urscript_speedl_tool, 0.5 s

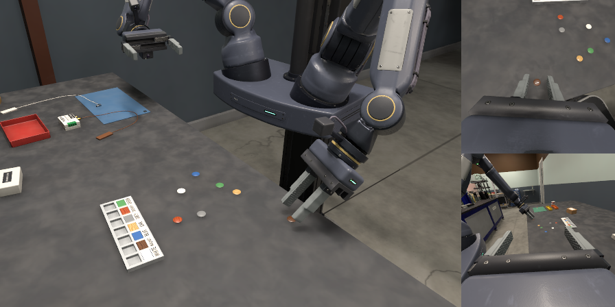R -184 275 963, 49 7 -87, -87 0 -49, 110. L 125 431 536, -62 77 -19, -30 -1 95, 36. Camera 461, 1 51 86, 100 -2 0

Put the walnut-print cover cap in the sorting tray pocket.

speedl(in_tool([0.000, 0.000, 0.000, 0.00, 0.00, 0.00]), a=5) # right
rq_move(0) # right
speedl(in_tool([-0.003, -0.002, 0.017, 0.01, 0.00, 0.01]), a=5) # left
rq_move(172) # left
